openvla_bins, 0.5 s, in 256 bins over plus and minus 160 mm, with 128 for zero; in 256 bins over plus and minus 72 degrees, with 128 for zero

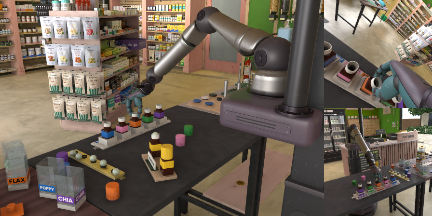R -132 30 1510, -2 95 32, -76 -22 61, 23, tips 12 23 124, 24 61 124, 6 61 121, -10 43 56, -22 42 51. Base. Camera 582, 0 -95 -30

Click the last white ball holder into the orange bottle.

127 109 124 128 128 128 25 124 101 137 130 138 131 129 135 129 128 128 128 128 128 128 128 128 128
